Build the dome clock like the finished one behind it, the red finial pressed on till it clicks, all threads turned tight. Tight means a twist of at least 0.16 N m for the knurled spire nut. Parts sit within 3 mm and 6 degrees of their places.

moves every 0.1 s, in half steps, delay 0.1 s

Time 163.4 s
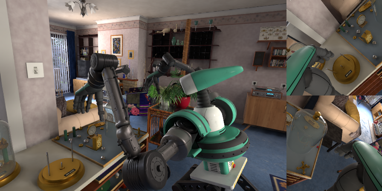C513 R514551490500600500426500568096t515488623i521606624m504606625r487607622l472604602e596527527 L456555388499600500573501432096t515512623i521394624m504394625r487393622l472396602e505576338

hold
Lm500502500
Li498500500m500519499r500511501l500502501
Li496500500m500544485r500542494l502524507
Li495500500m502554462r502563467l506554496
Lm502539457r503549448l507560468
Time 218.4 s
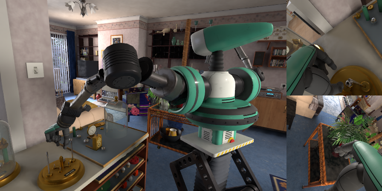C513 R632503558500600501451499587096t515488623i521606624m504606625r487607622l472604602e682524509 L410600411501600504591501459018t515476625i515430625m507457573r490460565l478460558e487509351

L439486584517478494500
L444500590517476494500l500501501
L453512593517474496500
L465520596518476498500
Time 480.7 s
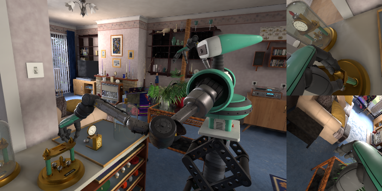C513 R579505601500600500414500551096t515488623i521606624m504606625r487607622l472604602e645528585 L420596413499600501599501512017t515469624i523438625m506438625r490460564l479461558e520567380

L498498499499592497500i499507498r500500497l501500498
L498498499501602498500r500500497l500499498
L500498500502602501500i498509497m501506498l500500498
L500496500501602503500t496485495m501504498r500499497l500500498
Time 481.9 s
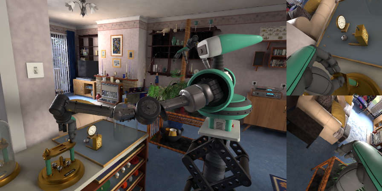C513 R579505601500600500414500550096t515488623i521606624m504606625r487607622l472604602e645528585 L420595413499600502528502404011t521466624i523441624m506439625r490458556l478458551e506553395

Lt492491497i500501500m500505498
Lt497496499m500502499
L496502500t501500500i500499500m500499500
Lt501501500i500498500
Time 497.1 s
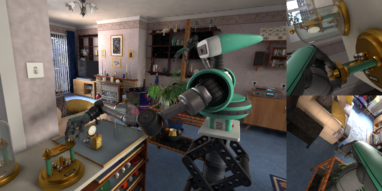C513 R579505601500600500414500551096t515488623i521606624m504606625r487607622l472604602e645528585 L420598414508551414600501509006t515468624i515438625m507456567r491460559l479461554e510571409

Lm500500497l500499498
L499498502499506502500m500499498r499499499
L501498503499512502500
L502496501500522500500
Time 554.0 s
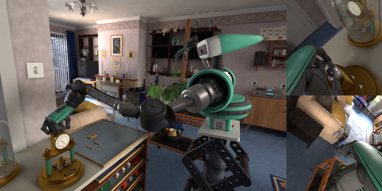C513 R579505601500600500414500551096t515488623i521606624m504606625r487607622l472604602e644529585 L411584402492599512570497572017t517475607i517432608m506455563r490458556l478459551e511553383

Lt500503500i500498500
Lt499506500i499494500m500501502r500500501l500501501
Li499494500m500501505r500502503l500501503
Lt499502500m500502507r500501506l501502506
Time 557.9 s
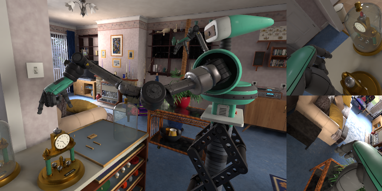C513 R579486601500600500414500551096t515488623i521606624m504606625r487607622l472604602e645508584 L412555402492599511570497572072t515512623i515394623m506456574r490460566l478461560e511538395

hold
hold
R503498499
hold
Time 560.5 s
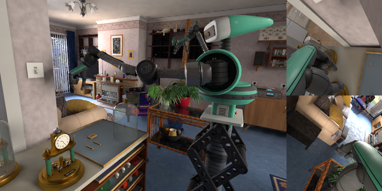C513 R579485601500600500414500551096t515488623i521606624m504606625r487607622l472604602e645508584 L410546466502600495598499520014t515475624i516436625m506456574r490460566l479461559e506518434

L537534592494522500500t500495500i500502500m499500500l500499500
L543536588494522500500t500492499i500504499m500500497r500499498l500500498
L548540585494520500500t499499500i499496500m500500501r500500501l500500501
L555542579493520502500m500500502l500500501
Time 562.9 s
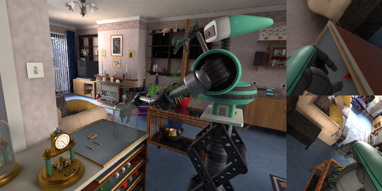C513 R579485601500600500414500551096t515488623i521606624m504606625r487607622l472604602e645508584 L468620532484596475586501449012t515472624i515434625m506456574r490460566l478461560e530555454

hold
hold
hold
L499500497
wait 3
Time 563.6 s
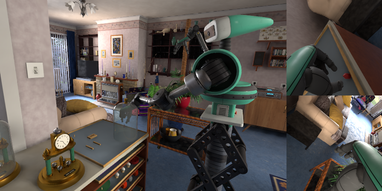C513 R579485601500600500414500551096t515488623i521606624m504606625r487607622l472604602e645508584 L467620531484596475586501449012t515472624i515434625m506456574r490460566l478461560e530556454

L500514500
L500528500500502500500e500490511
L500532500e499486513
L498526499t500496500i500502500e503488514
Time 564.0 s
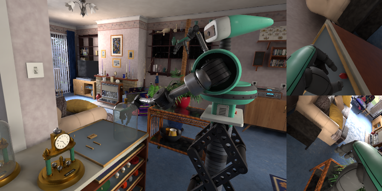C513 R579485601500600500414500551096t515488623i521606624m504606625r487607622l472604602e645508584 L467624531484596475586501449012t515472624i515434625m506456574r490460566l478461560e530555455

L500520500t500494500i501504500e506492513
L500512500t500494500i501504500e503494510
L500506500t500495500i500504500e500498504
Lt500495500i500504500
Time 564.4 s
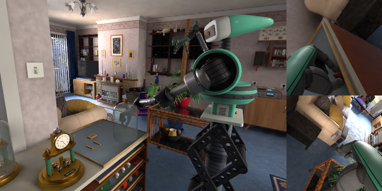C513 R579485601500600500414500551096t515488623i521606624m504606625r487607622l472604602e645508584 L467628531484596475586501449005t515467625i516438625m506457574r490460566l478461560e531553458

Lt500495500i500505500
Lt500497499i500503499r500500499
Lt501493497i501507497m500500498r500500497l500500498
Lt501490496i502509496m500500497l501500497
L500498500m500500497r500500497
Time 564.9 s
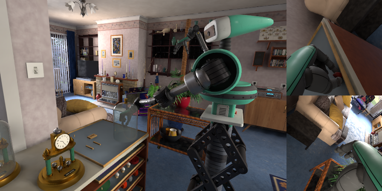C513 R579485601500600500414500551096t515488623i521606624m504606625r487607622l472604602e645508584 L467628531484596475586501449002t515465625i516440625m506456574r490460565l478461559e531553458

L500490500t501490497i502509497m500500497r500500497l501499497
L500480500m500500497r500500497
L498470499m500500497r500500497l500500498e479492483
L500468500m500500497r500499497l500500498e477490482
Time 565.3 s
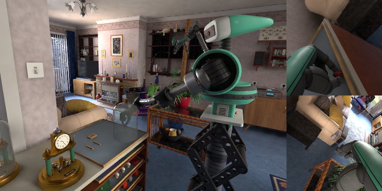C513 R579485601500600500414500551096t515488623i521606624m504606625r487607622l472604602e645508584 L467626532484596475586501449001t515464624i517440625m506456569r490460561l479460555e530553457

L501478498e485494488
Lm500500497r500499497l500499498
hold
Lm500500497r500499498l500499498
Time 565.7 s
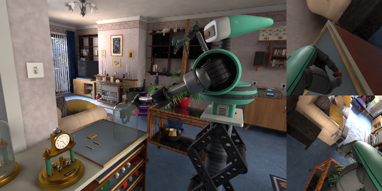C513 R579485601500600500414500551096t515488623i521606624m504606625r487607622l472604602e645508584 L467621531484596475586501449001t515464624i517440625m507456566r490459558l478459553e526551454

L500496500
L497476497500498500500
L494452493m500499499r500498499
L485428488500498500500
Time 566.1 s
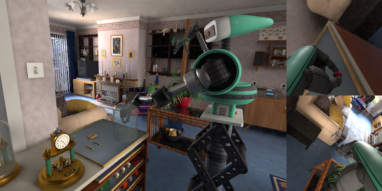C513 R579486601500600500414500551096t515488623i521606624m504606625r487607622l472604602e645508584 L467619531484596475586501449001t515464624i517440625m507456563r490458556l478458551e526551453

L476412480499496502500
L465406475500494500500
L456406470500492500500e465462480
L449410465498492499500
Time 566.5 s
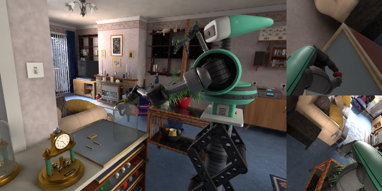C513 R579485601500600500414500551096t515488623i521606624m504606625r487607622l472604602e645508584 L462602527484596475587502451001t515464624i517440625m507455563r490457556l478458551e519547447

L444414463498490499500
L439420459500490500500
L436424456500490500500
L433428450498488499500
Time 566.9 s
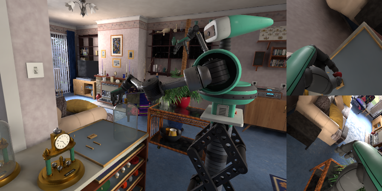C513 R579485601500600500414500551096t515488623i521606624m504606625r487607622l472604602e645508584 L450583519486595474591501458001t515464624i517440625m507455563r490457556l478458551e513539443

L432430448497488501500
L432434443499488502500
L433438440500490500500
L435442436500490500500
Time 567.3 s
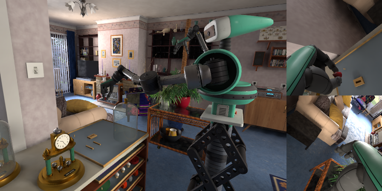C513 R579485601500600500414500551096t515488623i521606624m504606625r487607622l472604602e645508584 L436568507488595472594501466001t515464624i517440625m507455563r490457556l478458551e510530441

L435446430499490502500
L439450425499492502500
L443454420
L448460413500496500500t502490497i500509497e487474461
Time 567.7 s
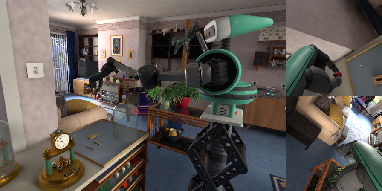C513 R579485601500600500414500551096t515488623i521606624m504606625r487607622l472604602e645508584 L422556492490595471596501472001t515464624i517440625m507455563r490457556l478458551e507523438

L452466408e488476454
L459470402
L466478399499502502500
L476484396
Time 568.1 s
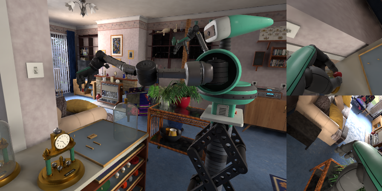C513 R579485601500600500414500551096t515488623i521606624m504606625r487607622l472604602e645508584 L412548472491595471597501474001t516464624i516440625m507455563r490457556l478458551e505519428

L482492392500504500500
L489500391500506500500
L495504391500506500500
L504512392500506500500
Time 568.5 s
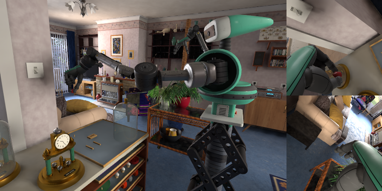C513 R579485601500600500414500551096t515488623i521606624m504606625r487607622l472604602e645508584 L408546449489595471596502471001t516464624i516440625m507455563r490457556l478458551e504522410

L507520393500508500500
L511528395500508500500
L512534397500506500500e533506414
L514544403500504500500
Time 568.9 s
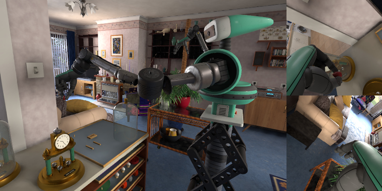C513 R579485601500600500414500551096t515488623i521606624m504606625r487607622l472604602e645508584 L409550425487595471594502466001t516464624i516440625m507455563r490457556l478458551e509526391

L513554411500504500500
L510562431
L506562451
L503550471
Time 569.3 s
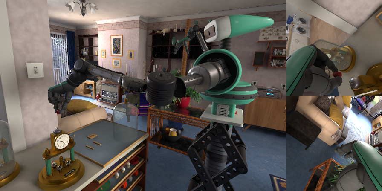C513 R579485601500600500414500551096t515488623i521606624m504606625r487607622l472604602e645508584 L412562407486595471593503463001t516464624i516440625m507455563r490457556l478458551e517527376

L499532487t500491497
L499514497
hold
L502500501
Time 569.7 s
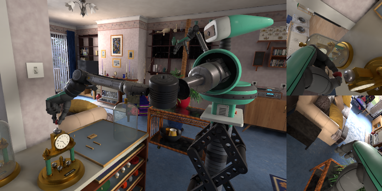C513 R579485601500600500414500551096t515488623i521606624m504606625r487607622l472604602e645508584 L412570403486595471593502463001t516464624i516440625m507455563r490457556l478458551e519528374

hold
L500500500498500499500
L498506499497500497500
L498514499497500497500
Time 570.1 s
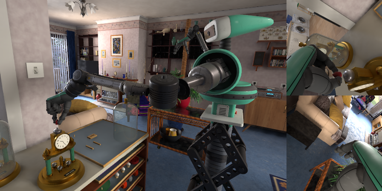C513 R579485601500600500414500551096t515488623i521606624m504606625r487607622l472604602e645508584 L412570403486595471593502463001t516464624i516440625m507455563r490457556l478458551e518528374

L498514499499500497500
L500512500499500497500
L500510500
L500510500
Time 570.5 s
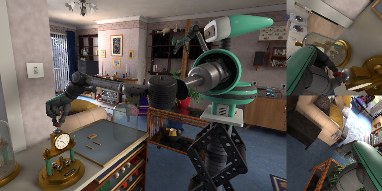C513 R579485601500600500414500551096t515488623i521606624m504606625r487607622l472604602e645508584 L412573403489595470593499463001t516464624i516440625m507455563r490457556l478458551e518529376

hold
L500502500
hold
hold
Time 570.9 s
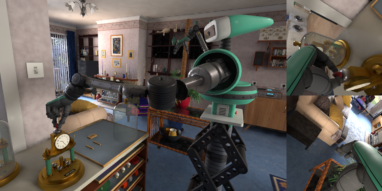C513 R579485601500600500414500551096t515488623i521606624m504606625r487607622l472604602e645508584 L412574403489595469593499463001t516464624i516440625m507455563r490457556l478458551e518530376

L501500498t499493498i501507498
L501502498t500498499i501502499
L500502500t500501500i500499500
Lt501501500i500499500
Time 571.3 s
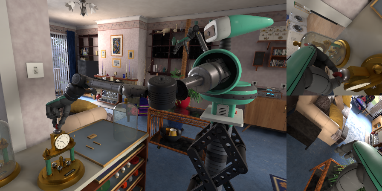C513 R579485601500600500414500551096t515488623i521606624m504606625r487607622l472604602e645508584 L412574402489595469593499463002t515464624i516440625m507455563r490457556l478458551e518530376

Lt500502500i499498500
Lt500502500
Lt500503500i500497500
Lt500504500i500498500m500501504r500502504l500501503
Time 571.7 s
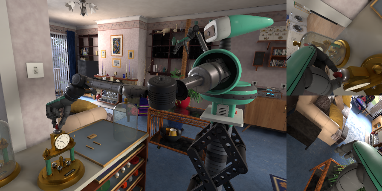C513 R579485601500600500414500551096t515488623i521606624m504606625r487607622l472604602e645508584 L412575403489595469593499463005t516467624i515437625m507455563r490457556l478458551e518530376

L500498500t500504500
L500488500m500501508r500502507l501502506
L500478500r500500504
L501476498504500501500r500500504l500500503
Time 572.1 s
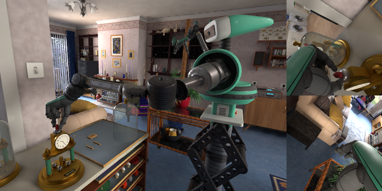C513 R579485601500600500414500551096t515488623i521606624m504606625r487607622l472604602e645508584 L412574403489595469593499463010t516471624i515435625m507457568r490459560l478460555e517530376

L501482498509500504500m500500502l500500502
L501488496517500507500m500500502r500500502
L502490494525500508500i500499500m499500502
L501490492531500510500m499500502r500501501l501500501
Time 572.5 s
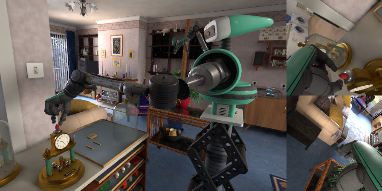C513 R579485601500600500414500551096t515488623i521606624m504606625r487607622l472604602e645508584 L412570403486596476593504463010t516471624i515435625m507457572r490459564l478461559e519528373

L500492494532502511500
L502492494532502511500t499501500r500501501
L502490494532500511500
L500490494530500512500
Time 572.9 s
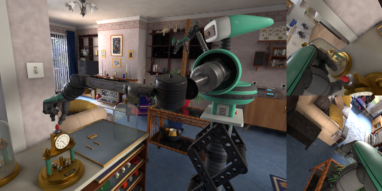C513 R579485601500600500414500551096t515488623i521606624m504606625r487607622l472604602e645508584 L412568402478598499592520465011t515471624i516434625m506457574r490460566l479461559e524527367

L500492494526500510500
L502496494520500508500
L501496496513500505500
L501498498507500503500
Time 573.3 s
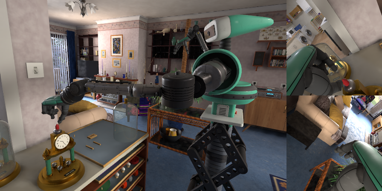C513 R579485601500600500414500551096t515488623i521606624m504606625r487607622l472604602e645508584 L412566402471594517590533470012t515472624i516434625m506457574r490460566l479461559e528525362

hold
hold
hold
Lt503499500i499498501m500500501
Lt525487498i499483501m500501511r499500502l500500501
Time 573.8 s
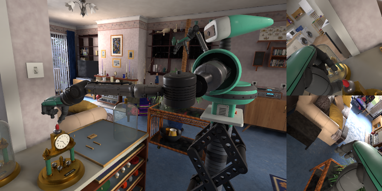C513 R579485601500600500414500551096t515488623i521606624m504606625r487607622l472604602e645508584 L412566401470593520589535471012t515472624i516434625m506457574r490460566l479461559e529524362

Lt545469486i502452493m498475544r498493531l500500513
Lt546452470i507435479m497423546r494454554l493484537
Lt522445459i508449475m497393511r492409535l483443539
Lt495453463i509475482m501418482r491409501l481421511
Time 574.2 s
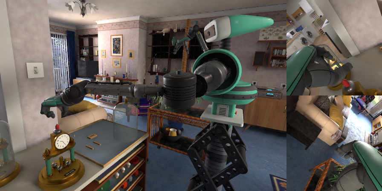C513 R579485601500600500414500551096t515488623i521606624m504606625r487607622l472604602e645508584 L412566401470593520589535471021t561443611i517386619m504429621r488451602l479460578e529524362

Lt489473478i506491492r499447481l486440490
Li502497498m501498497l497476487
Lt500505503i495517515m500522515r502499499l500493494
Lt495519511i491550527m499568519r503539517l502513508
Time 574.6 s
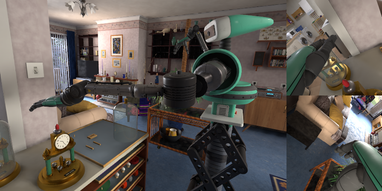C513 R579485601500600500414500551096t515488623i521606624m504606625r487607622l472604602e645508584 L412566401470593520589535471028t559398575i526360601m504349605r482361604l459383591e529524362

Lt486533513i492577522m501595485r506585502l510556511
Lt473542504i497569507m502577458r507588465l517576484
Lt471538495m503535458r505551449l514556461
Lt479524494r502514464l511521464
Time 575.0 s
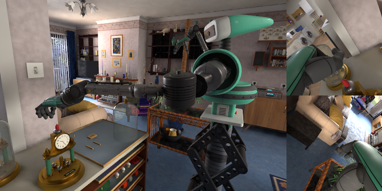C513 R579485601500600500414500551096t515488623i521606624m504606625r487607622l472604602e645508584 L412566401470593520589535471000t543429588i516438628m505449599r488446604l467441599e529524362

Lt489511497i500501500m500502493l503503485
Lt492506496i500498501m500500494r500501495l501501494
L499502502t493505497i499498500l500500496
L499510502t497502498i500501500
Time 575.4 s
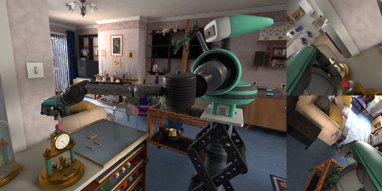C513 R579485601500600500414500551096t515488623i521606624m504606625r487607622l472604602e645508584 L412566401470593520589535471000t525454584i517451625m506457577r490460567l478462562e529524362

L500516500t499500498
L500516500t499499498
L500512500
L500510500i500499500
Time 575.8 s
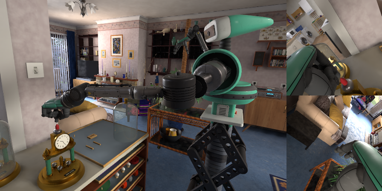C513 R579485601500600500414500551096t515488623i521606624m504606625r487607622l472604602e645508584 L412569402470593520589535472000t522456581i517453624m506456575r490460566l478462560e528525362

L500510500
L502510501
L502510501
L500512500
